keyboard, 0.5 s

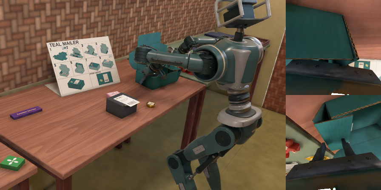R 259 616 1923, -41 86 30, -69 -8 -72, 51. L 76 699 1754, -42 87 26, -70 -13 -71, 24. Base. Camera 723, 4 41 91, 99 -10 0

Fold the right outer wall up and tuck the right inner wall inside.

R> d9 r5 w10 j1
